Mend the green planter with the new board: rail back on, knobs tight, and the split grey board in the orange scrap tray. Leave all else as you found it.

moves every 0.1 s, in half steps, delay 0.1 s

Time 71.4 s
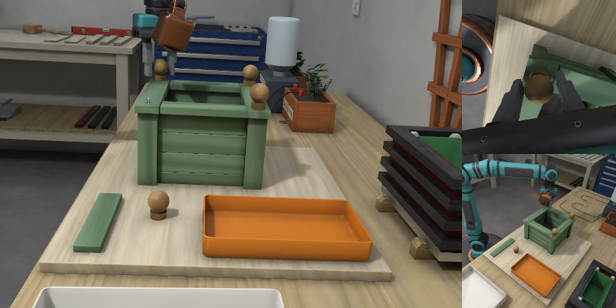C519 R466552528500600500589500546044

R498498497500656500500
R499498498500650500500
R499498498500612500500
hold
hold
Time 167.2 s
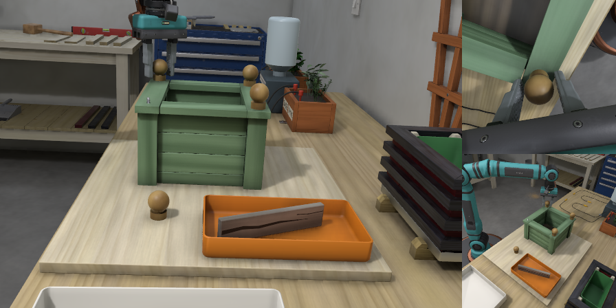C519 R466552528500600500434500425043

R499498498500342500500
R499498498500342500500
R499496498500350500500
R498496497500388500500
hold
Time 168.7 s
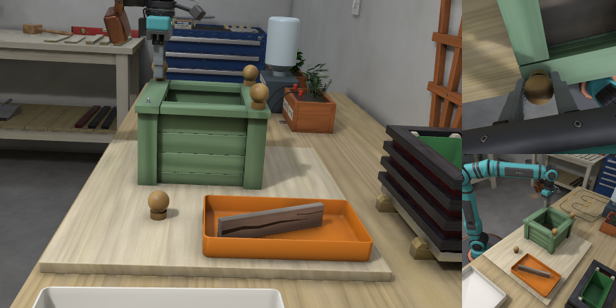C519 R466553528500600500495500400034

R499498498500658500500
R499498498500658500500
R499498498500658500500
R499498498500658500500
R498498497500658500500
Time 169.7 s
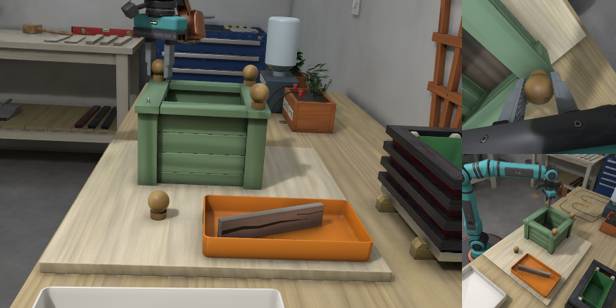C519 R466553528500600500416500554034

R498498497500658500500
R498498497500658500500
R498498497500658500500
R498498497500658500500
R499498498500658500500
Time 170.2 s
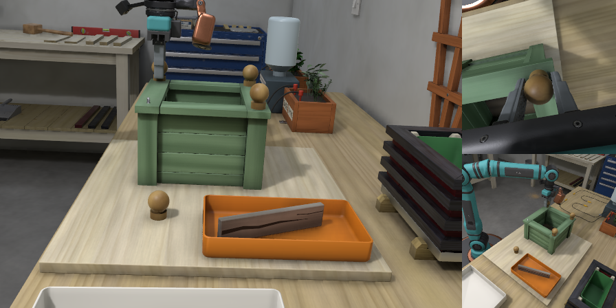C519 R466553528500600500504500600034

R499498498500656500500
R499498498500656500500
R499498498500656500500
R499498498500658500500
R499498498500658500500
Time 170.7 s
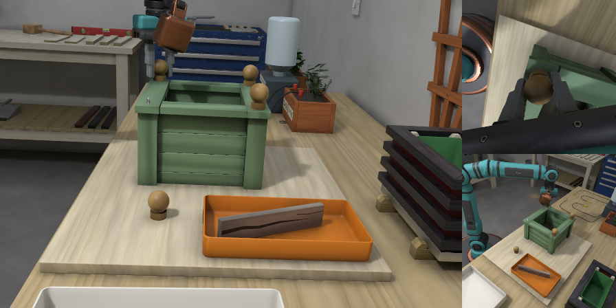C519 R466553528500600500593500537034

R499498498500658500500
R499498498500650500500
R499498498500612500500
hold
hold
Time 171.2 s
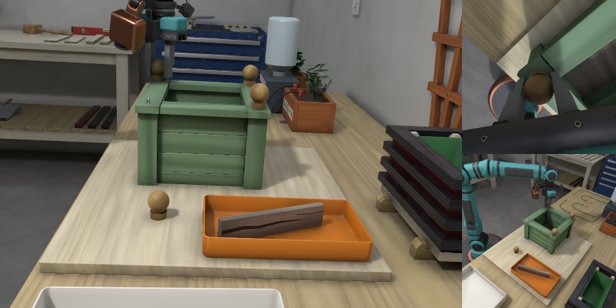C519 R466553528500600500585500447034

R499498498500510500500
hold
hold
hold
R499498498500454500510
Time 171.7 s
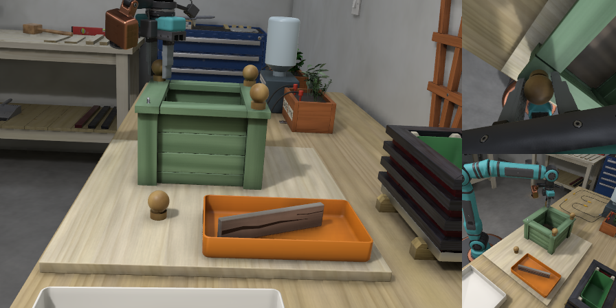C519 R466553528500600500581500441034

R499498498500408500500
R499496498500368500500
R498496497500350500500
R496496498500344500500
R496498498500344500500
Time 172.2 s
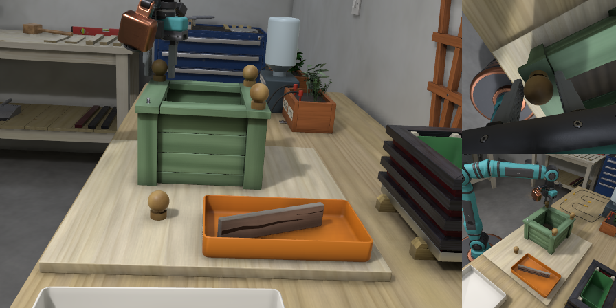C519 R467553528500600500600500492044

R498498497500344500500
R498498497502344499500
R499498498502342499500
R499496498502342499500
R499496498500342500500
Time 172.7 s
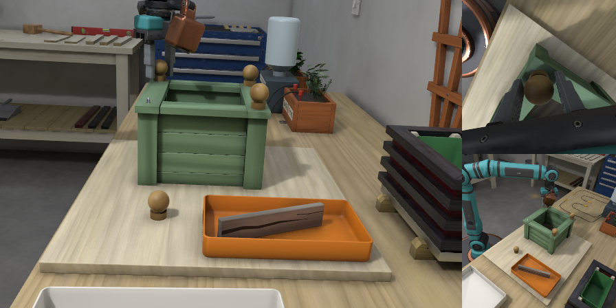C519 R466553528500600500557500582044

R498496497500342500500
R498498497500342500500
R498498497502342499500
R498498497502342499500
R499498498500344500500
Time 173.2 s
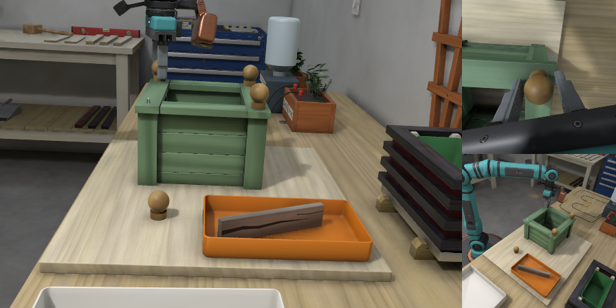C519 R466553528500600500448500586044

R499498498500344500500
R499498498500344500500
R499496498500342500500
R498496497500342500500
R498496497500342500500
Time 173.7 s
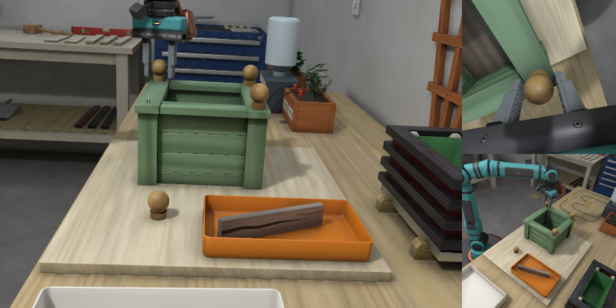C519 R466553528500600500400500509044

R498498497501342502500
R499498498500342503500
R499498498498342501500
R499498498500344500500
R499498498500344500500
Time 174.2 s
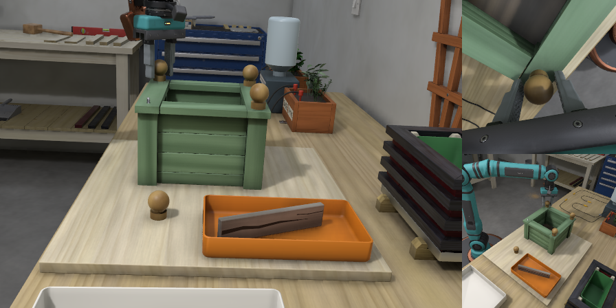C519 R466553528500600500451500413044

R498498497500344500500
R499498498500350500500
R499498498500388500500
hold
hold
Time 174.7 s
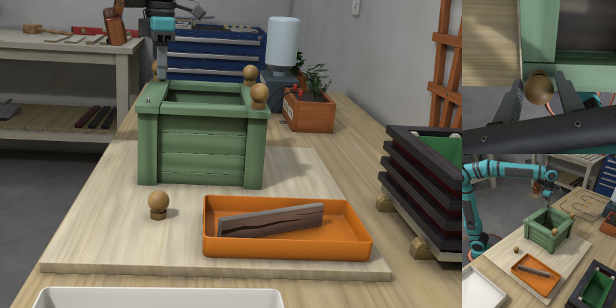C519 R466553528500600500541500409044

R498496497500490500500
hold
hold
hold
R499498498500546500460
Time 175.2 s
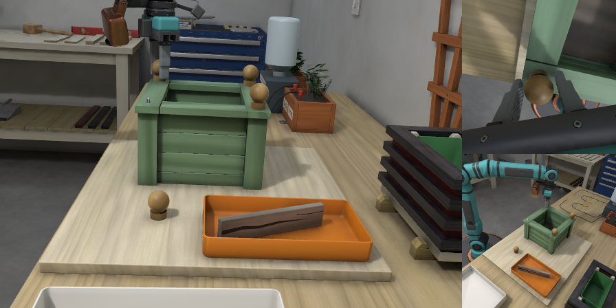C519 R466553528500600500548500412044

R499498498500594500460
R499498498500632500464
R499498498500650500500
R499498498500654500500
R499498498500656500500
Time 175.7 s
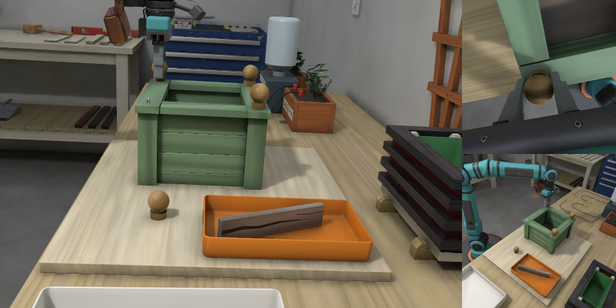C519 R466553528500600500495500400034

R499498498500658500500
R499498498500658500500
R498498497500658500500
R498498497500658500500
R498498497500658500500
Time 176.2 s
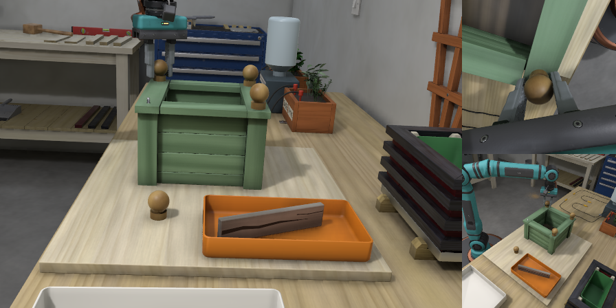C519 R466553528500600500411500454033

R498498497500658500500
R498498497500658500500
R498498497500656500500
R498498497500656500500
R498498497500658500500
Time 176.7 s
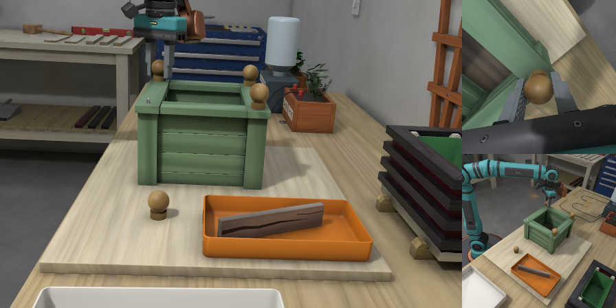C519 R466553528500600500422500562033

R498498497500658500500
R498498497500658500500
R498498497500658500500
R498498497500658500500
R499498498500658500500
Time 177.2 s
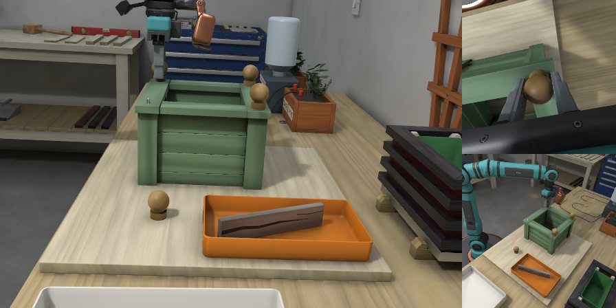C519 R466553528500600500515500599033

R499498498500656500500
R499498498500656500500
R499498498500658500500
R499498498500658500500
R499498498500658500500
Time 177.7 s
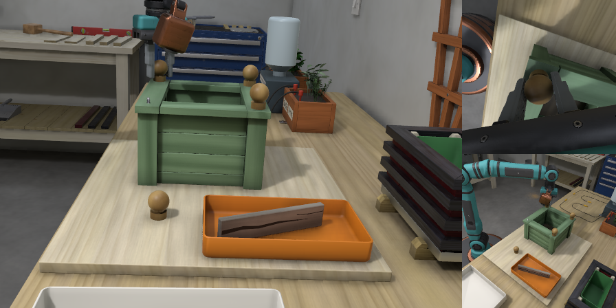C519 R466553528500600500593500537033

R499498498500658500500
R499498498500650500500
R499498498500612500500
hold
hold
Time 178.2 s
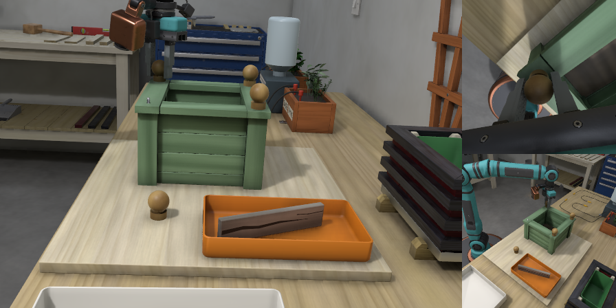C519 R466553528500600500587500451033

hold
hold
hold
R499498498500454500510
R499498498500408500500
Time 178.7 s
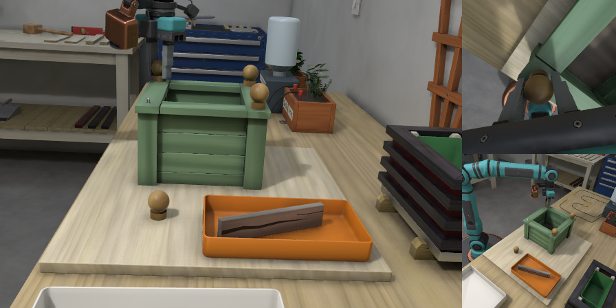C519 R466553528500600500581500441033

R499498498500368500500
R496496498500350500500
R496496498500344500500
R496498498500344500500
R498498497500344500500
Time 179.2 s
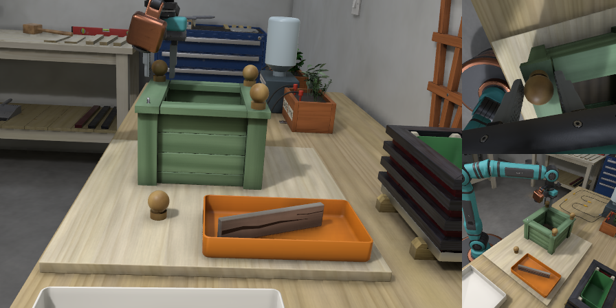C519 R466553528500600500597500523043

R499498498502344499500
R499498498502342499500
R498496497502342499500
R498496497500342500500
R498496497500342500500
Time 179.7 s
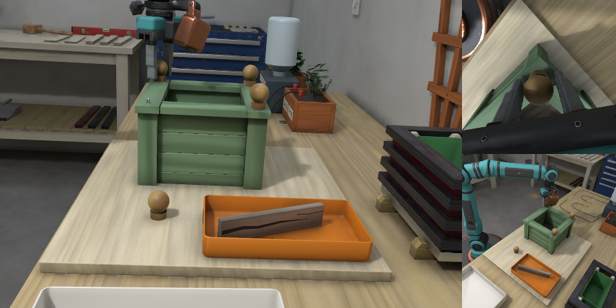C519 R466553528500600500539500592043

R499498498500342500500
R499498498500342500500
R499498498500342500500
R498498497500344500500
R498498497501344502500
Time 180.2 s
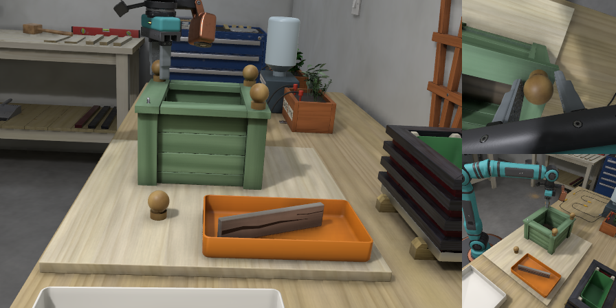C519 R466553528500600499432501573043

R498498497501344502500
R499498498501342502500
R499496498500342500500
R499496498500342500500
R498496497500342500500
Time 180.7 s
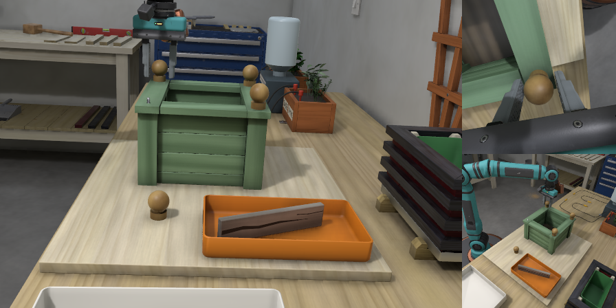C519 R466553528500600499401500488043

R498498497501342502500
R498498497501342502500
R499498498500344500500
R499498498500344500500
R499498498500344500500
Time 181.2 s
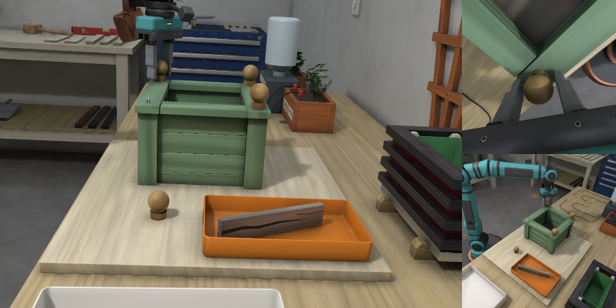C519 R466553528500600500461500408043

R499498498498350501500
R499498498500388500500
hold
R498496497500472500500
R498496497
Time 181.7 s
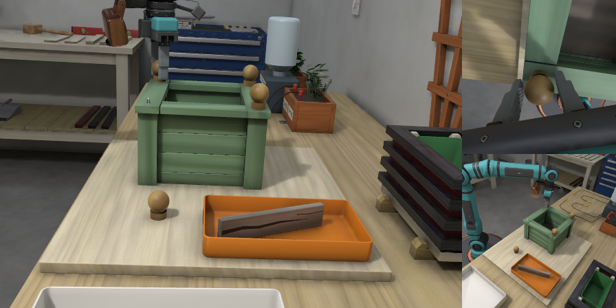C519 R466553528500600500544500410043

hold
hold
R499498498500546500460
R499498498500592500460
R499498498500632500465
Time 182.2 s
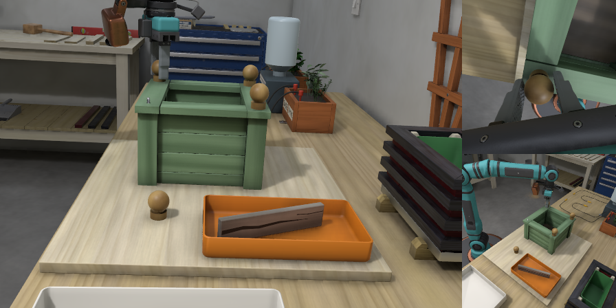C519 R466553528500600500539500408034

R499498498500648500500
R499498498500654500500
R499498498500656500500
R499498498499656498500
R499498498499658498500
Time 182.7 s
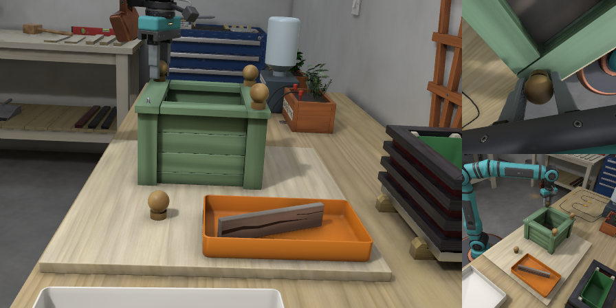C519 R466553528500600500455500411034

R498498497499658498500
R498498497500658500500
R498498497500656500500
R498498497500656500500
R498498497500656500500
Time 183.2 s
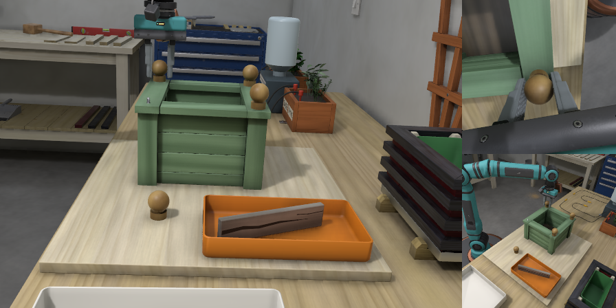C519 R466553528500600500400500494034

R498498497500658500500
R498498497500658500500
R498498497499658498500
R498498497499658498500
R498498497499658498500
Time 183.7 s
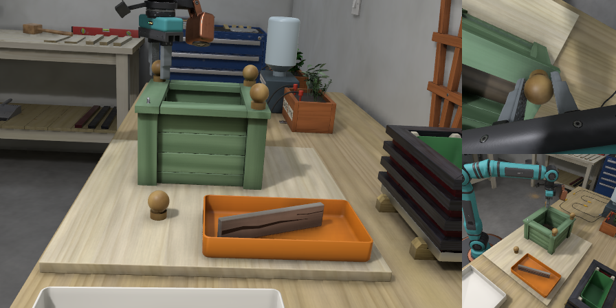C519 R466553528500600500453500588034

R498498497499656498500
R498498497499656498500
R498498497499656498500
R498498497500658500500
R498498497500658500500
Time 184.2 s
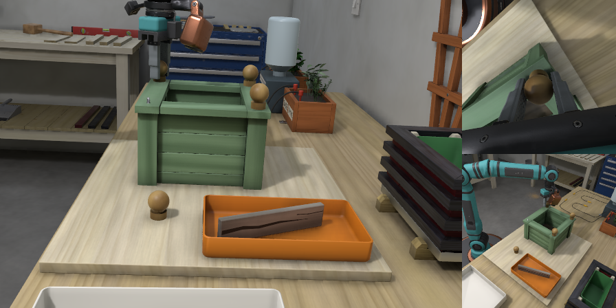C519 R466553528500600500543500590034

R499498498500658500500
R499498498500658500500
R499498498500652500500
R499498498500614500500
R499498498500570500500
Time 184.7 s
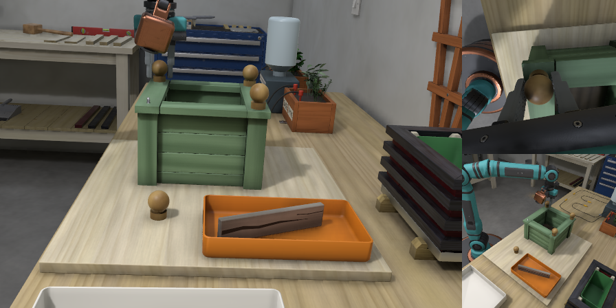C519 R466553528500600500600500510034

hold
R498498497
hold
hold
R498498497500504500522
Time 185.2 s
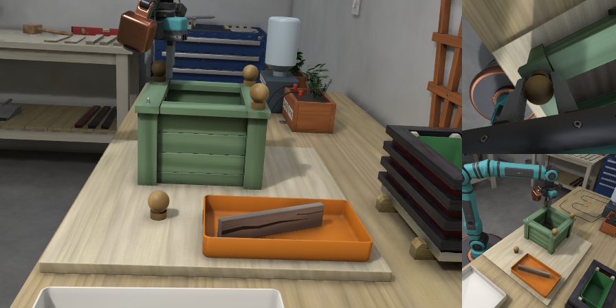C519 R466553528500600500598500481034

hold
hold
hold
R499494498
R499478498
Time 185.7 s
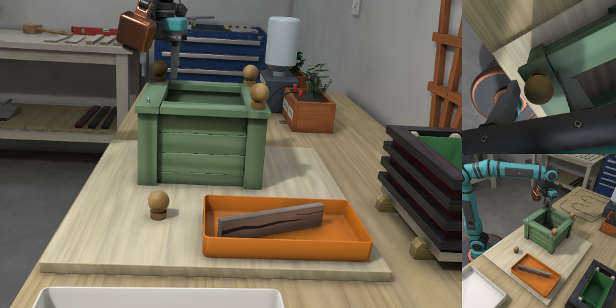C519 R466553528500600500598500479056

R498458497500498500500
R500436483500496500500
R504424465500490500500
R508436431500482500500
R514456399500474500500
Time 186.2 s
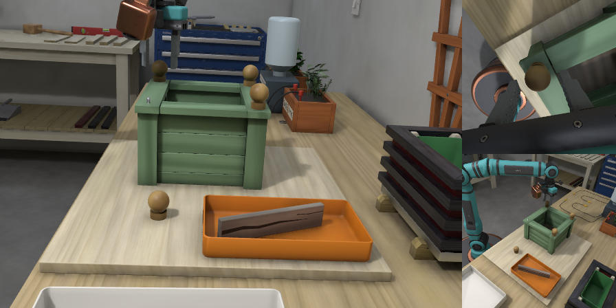C519 R467546526500600499598500481056

R517478372500468500500
R519492356500462500500
R520500347500460500500
R522502343500458500500
R522502343499458498500
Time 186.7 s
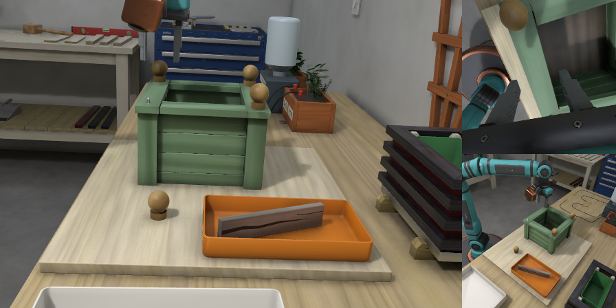C519 R470541501500600500600500505056

R522502343499458498500
R522502343499460498500
R522502343499460498500
R522504343499460498500
R521512344499460498500
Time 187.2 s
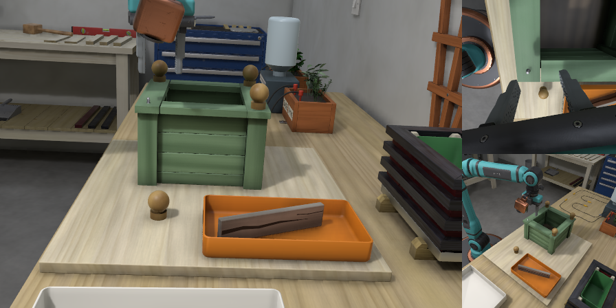C519 R475541471500600501595500532056

R520530350497460500500
R520552360497462500500
R517582382497468500500
R512610409497476500500
R507624440
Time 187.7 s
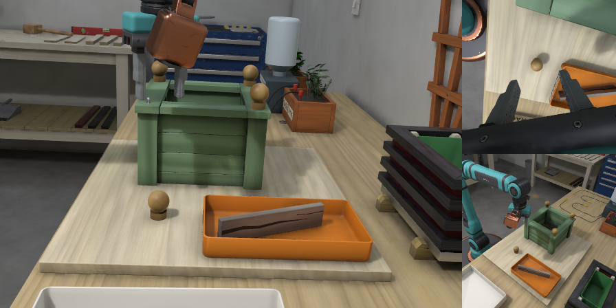C519 R478548446500600501585500552056

R502626466499492498500
R501604484
R498576494
R499544498
hold
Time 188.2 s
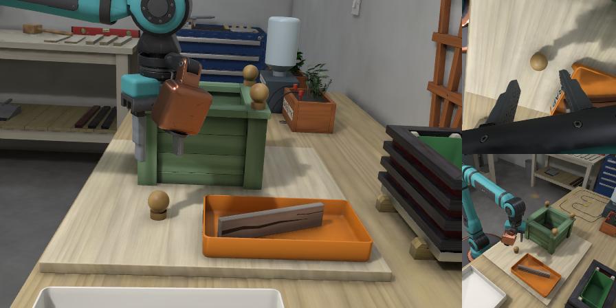C519 R479570439500600500582500558056

hold
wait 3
R497498500
R497498502
hold
hold
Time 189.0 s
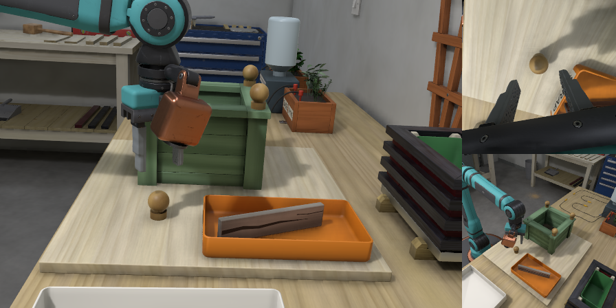C519 R479573439500600500582500558056

hold
hold
R497512500500500500494
R497528500
R497558500
R497580500
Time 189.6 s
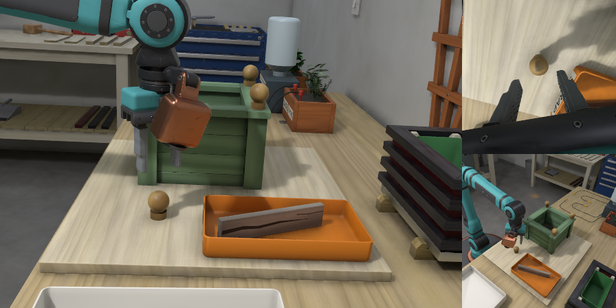C519 R479575439500600500582500558050

R498588501
R497582500
R497562500
R497544500
R497526500
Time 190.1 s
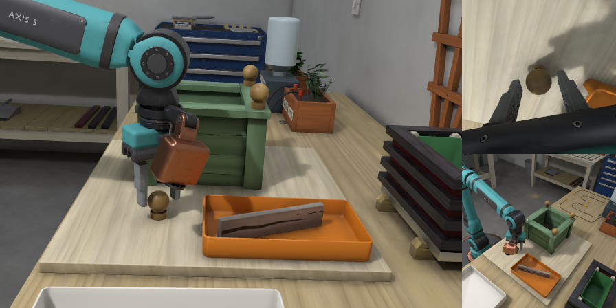C519 R479590439500600500582500558050

hold
hold
hold
hold
R500498500500500500460
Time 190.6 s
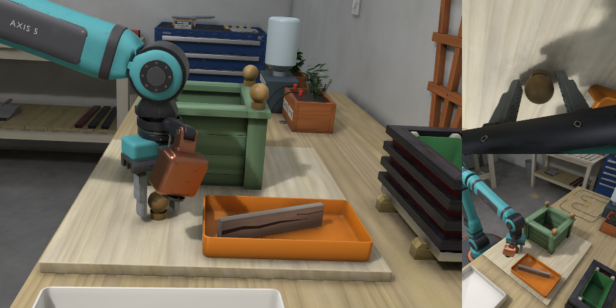C519 R479593439500600500582500558050

R500498500500500500460
R500498500500500500460
R498498501500500500490
R497498500500500500490
R497498500500500500490
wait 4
R498482501500494500500
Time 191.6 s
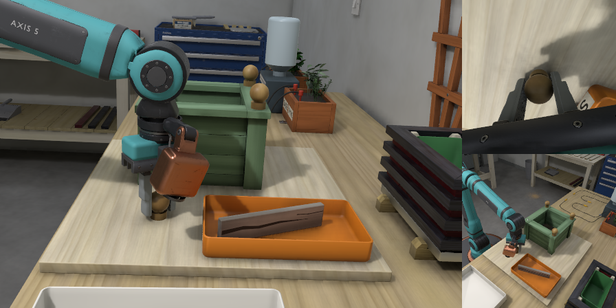C519 R479593439500600500582500558033

R498460501500490500500
R498424501500480500500
R497392500500472500500
R497370500500464500500
R497358500500460500500
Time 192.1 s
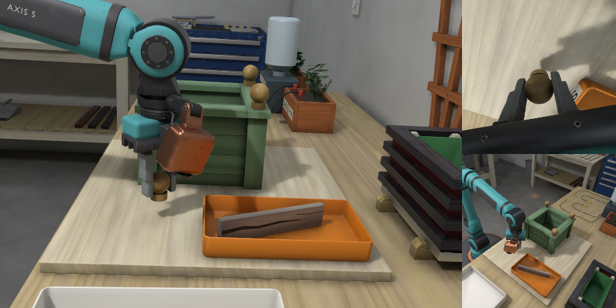C519 R479582439500600500575500566033

R498354501500458500500
R498352504500456500500
R494356515500446500500
R487362530500434500500
R480382553500416500500
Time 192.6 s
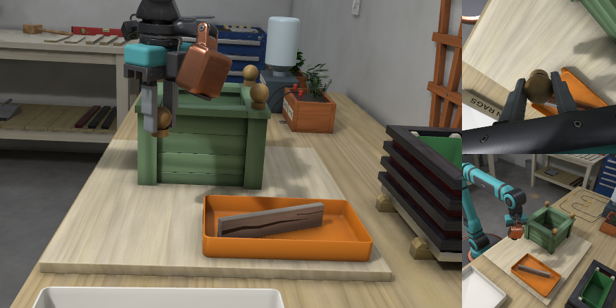C519 R479552441500600499548500588033

R475406574500402500500
R470436593500392500500
R466460605501386502500
R464478612501384502500
R464490615501386502500
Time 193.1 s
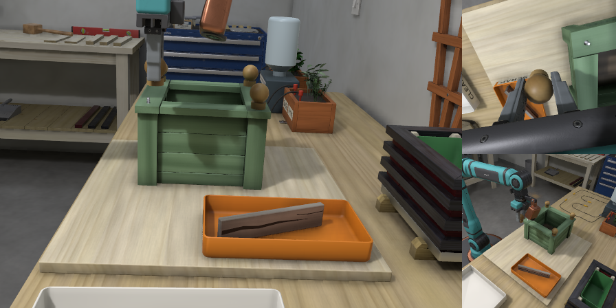C519 R474539455500600499488501599033

R466498605503396500500
R470506590503412500500
R478516564503436500500
R486522541501460502500
R493520520
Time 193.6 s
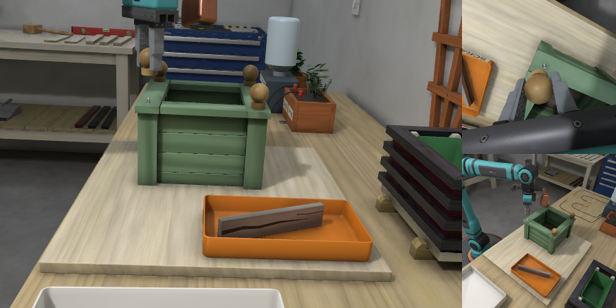C519 R469539473500600500433501574033

hold
hold
hold
hold
R497516500
R497532500
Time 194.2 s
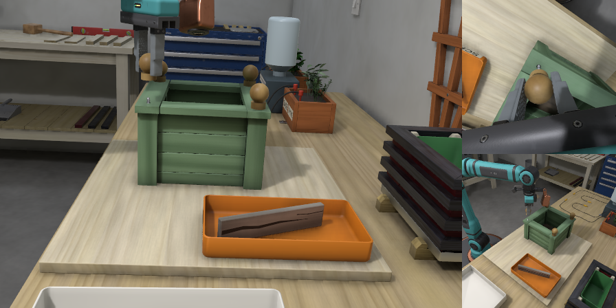C519 R469542475500600500429500570033

R497546500
R497548500
R497542500
R497532500
R499520498
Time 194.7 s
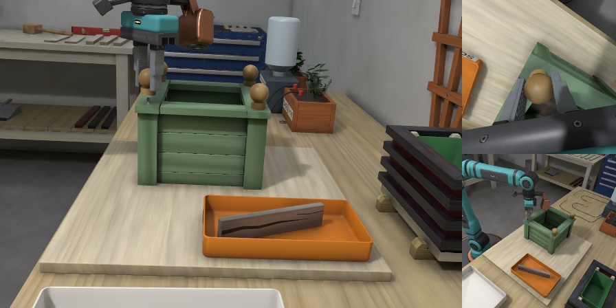C519 R469549475500600500429500570033

R497510500502500499500
hold
hold
hold
R497502500500540500500
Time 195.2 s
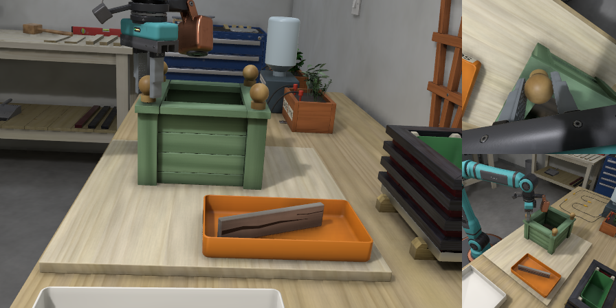C519 R469552475500600500429500570033

R497502500500582500500
R497502500500618500500
R497502500500634500500
R497502500500640500500
R497502500500642500500
